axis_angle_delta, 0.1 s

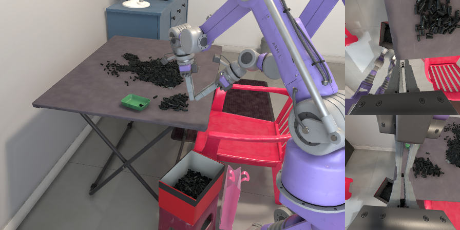R 487 74 774, 50 51 -70, 70 -72 -2, 7. L 505 92 773, -18 -14 -97, 70 -72 -3, 11. Camera -298 734 1328, 70 -48 -53, -55 -83 3

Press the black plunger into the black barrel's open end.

right position: 0.0 0.0 0.0; gripper: 0.0
left position: 0.0 0.0 0.0; gripper: 2.5
